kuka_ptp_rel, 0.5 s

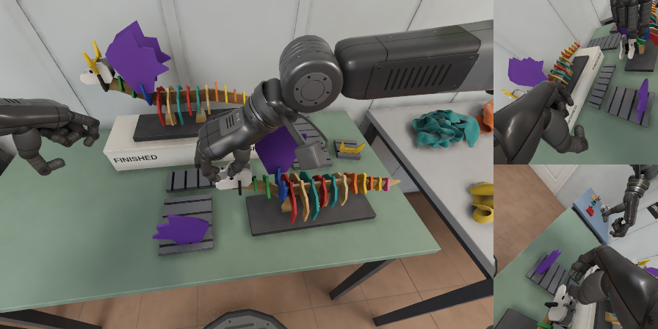R joints 116 39 -103 122 107 -41 -15, 350 -5 1075, 17 6 -98, -3 100 5, 13, tips 15 33 125, 24 60 125, 6 61 126, -10 40 66, -21 39 59. L joints 140 75 -124 123 103 -55 6, 399 250 1102, 5 -4 -100, -77 64 -6, 24, tips 17 -20 106, 16 -74 107, 6 -44 74, -10 -40 66, -22 -39 60. Torso joints 311. Base. Head -8 47. Camera 83 -9 1400, 65 -9 -75, -14 -99 0

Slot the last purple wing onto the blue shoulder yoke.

R: PTP_REL {A1 -9.80, A2 -6.64, A3 6.90, A4 -9.60, A5 12.60, A6 -8.37, A7 -27.98}
R: GRIP(12.5)
L: PTP_REL {A1 0.14, A2 0.02, A3 0.09, A4 -0.02, A5 0.12, A6 -0.15, A7 -0.02}
L: GRIP(24.9)
SET_torso({t1 -1.0})
